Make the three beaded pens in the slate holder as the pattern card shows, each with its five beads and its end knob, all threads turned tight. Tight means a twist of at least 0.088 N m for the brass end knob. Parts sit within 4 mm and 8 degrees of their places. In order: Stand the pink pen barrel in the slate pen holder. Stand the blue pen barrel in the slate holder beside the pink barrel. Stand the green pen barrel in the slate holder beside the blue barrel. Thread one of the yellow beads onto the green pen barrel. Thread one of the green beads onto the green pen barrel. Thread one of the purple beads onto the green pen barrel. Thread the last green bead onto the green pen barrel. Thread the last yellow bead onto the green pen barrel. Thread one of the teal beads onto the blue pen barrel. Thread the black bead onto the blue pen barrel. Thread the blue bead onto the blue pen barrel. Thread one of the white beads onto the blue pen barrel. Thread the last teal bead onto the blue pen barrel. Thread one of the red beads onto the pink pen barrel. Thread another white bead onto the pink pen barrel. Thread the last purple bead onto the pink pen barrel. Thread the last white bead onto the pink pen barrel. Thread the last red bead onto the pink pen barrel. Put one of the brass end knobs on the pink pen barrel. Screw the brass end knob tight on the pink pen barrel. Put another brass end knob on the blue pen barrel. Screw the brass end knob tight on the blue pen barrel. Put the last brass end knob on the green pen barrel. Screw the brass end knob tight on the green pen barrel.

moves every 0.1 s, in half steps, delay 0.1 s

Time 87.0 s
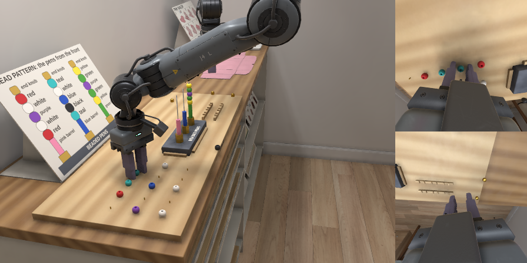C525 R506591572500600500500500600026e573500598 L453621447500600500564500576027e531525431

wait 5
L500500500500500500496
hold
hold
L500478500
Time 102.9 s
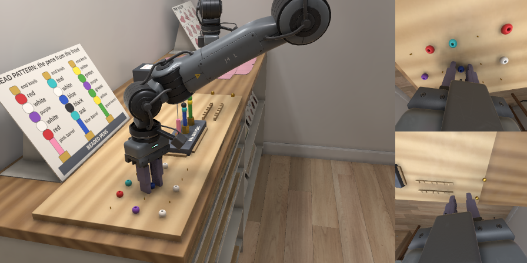C525 R506591572500600500500500600026e573500597 L464621432500600500564500576027e543525431

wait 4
L500500500500500500496
hold
hold
L498500500e503502490
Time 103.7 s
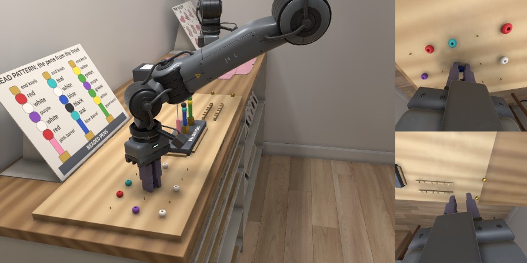C525 R506591572500600500500500600026e573500597 L464621432500600500564500576015e543525431

Le506504472
Le507504461
Le505504458
Le503502460
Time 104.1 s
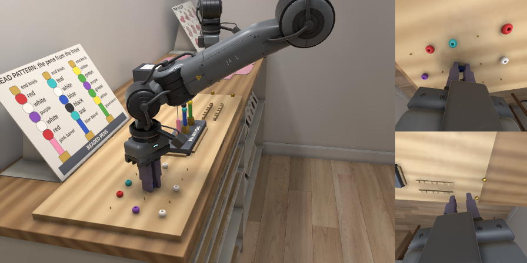C525 R506591572500600500500500600026e573500598 L464621432500600500564500577015e544526423

Le501502460
L500492500e503500462
L502470502e511498473
L504450515
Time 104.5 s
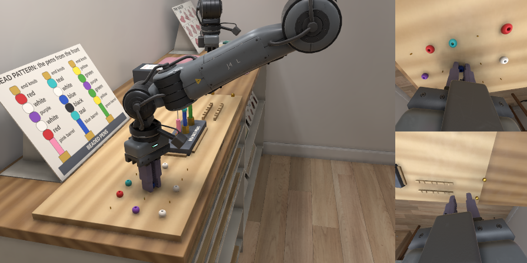C525 R506591572500600500500500600026e573500598 L464619432500600500564500576015e545526415

L511436540500500500500
L516430563
L519430569
L519430571
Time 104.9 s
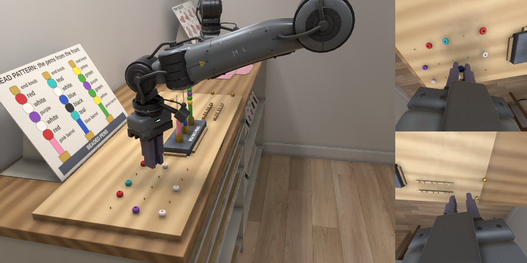C525 R506591572500600500500500600026e573500597 L467604442500600500564500576015e550525413

L521430571
L521432573
L519432573
L518434577
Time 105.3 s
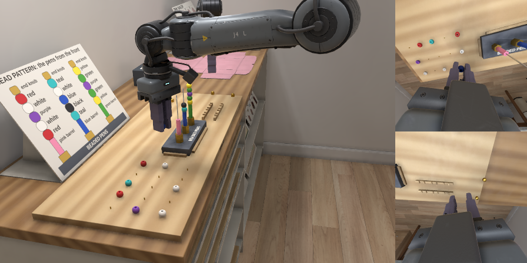C525 R506591572500600500500500600026e573500597 L472589458500600500564500577015e547525409

L522446581
L523458588
L525470592
L526482594
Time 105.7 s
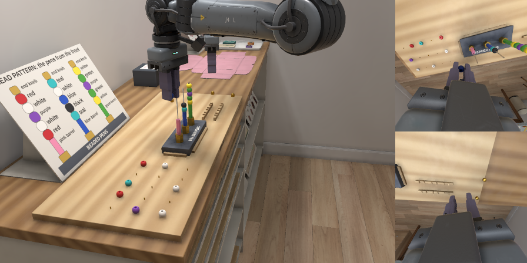C525 R506591572500600500500500600026e573500597 L477577477500600499564501576015e537526412

L524490584
L520496567
L513498544
L507498525
